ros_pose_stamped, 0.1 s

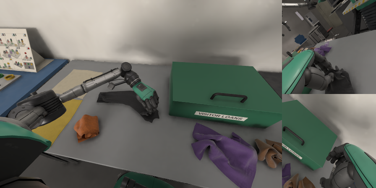R 427 -374 283, 0 0 -100, 98 21 0, 47, tips 15 16 124, 21 78 125, 4 78 125, -13 78 122, -27 80 109. L 421 103 43, -19 -35 -92, 43 81 -40, 1, tips 17 -44 121, 21 -60 125, 4 -59 125, -13 -55 122, -28 -57 109. Base. Head 19 40. Camera 141 28 479, 62 25 -74, 32 -95 -5
right_pose: {position: {x: 0.4266, y: -0.3741, z: 0.2829}, orientation: {x: -0.627, y: -0.779, z: 0.001, w: 0.000}}
right_gripper: {position: 0.0467}
right_thumb: {thumb_x: 0.0145, thumb_y: 0.0161, thumb_z: 0.1245}
right_index: {index_x: 0.0210, index_y: 0.0778, index_z: 0.1254}
right_middle: {middle_x: 0.0042, middle_y: 0.0777, middle_z: 0.1249}
right_ring: {ring_x: -0.0130, ring_y: 0.0779, ring_z: 0.1219}
right_little: {little_x: -0.0274, little_y: 0.0799, little_z: 0.1095}
left_pose: {position: {x: 0.4205, y: 0.1025, z: 0.0432}, orientation: {x: -0.239, y: -0.950, z: 0.197, w: 0.049}}
left_gripper: {position: 0.0009}
left_thumb: {thumb_x: 0.0166, thumb_y: -0.0436, thumb_z: 0.1213}
left_index: {index_x: 0.0211, index_y: -0.0598, index_z: 0.1252}
left_middle: {middle_x: 0.0043, middle_y: -0.0592, middle_z: 0.1248}
left_ring: {ring_x: -0.0128, ring_y: -0.0546, ring_z: 0.1218}
left_little: {little_x: -0.0280, little_y: -0.0566, little_z: 0.1095}
base: {forward: 0.0000, left: 0.0000, turn_left: 0.000}
head: {pan: 0.331, tilt: 0.700}

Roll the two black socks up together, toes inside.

right_pose: {position: {x: 0.4266, y: -0.3742, z: 0.2831}, orientation: {x: -0.627, y: -0.779, z: 0.001, w: 0.000}}
right_gripper: {position: 0.0468}
right_thumb: {thumb_x: 0.0146, thumb_y: 0.0159, thumb_z: 0.1245}
right_middle: {middle_x: 0.0042, middle_y: 0.0778, middle_z: 0.1249}
right_ring: {ring_x: -0.0129, ring_y: 0.0780, ring_z: 0.1219}
right_little: {little_x: -0.0274, little_y: 0.0800, little_z: 0.1095}
left_pose: {position: {x: 0.4201, y: 0.0995, z: 0.0381}, orientation: {x: -0.242, y: -0.960, z: 0.135, w: 0.033}}
left_gripper: {position: 0.0000}
left_thumb: {thumb_x: 0.0167, thumb_y: -0.0534, thumb_z: 0.1172}
left_index: {index_x: 0.0205, index_y: -0.0489, index_z: 0.1211}
left_middle: {middle_x: 0.0045, middle_y: -0.0547, middle_z: 0.1227}
left_ring: {ring_x: -0.0127, ring_y: -0.0543, ring_z: 0.1217}
left_little: {little_x: -0.0279, little_y: -0.0566, little_z: 0.1095}
base: {forward: 0.0001, left: 0.0000, turn_left: 0.000}
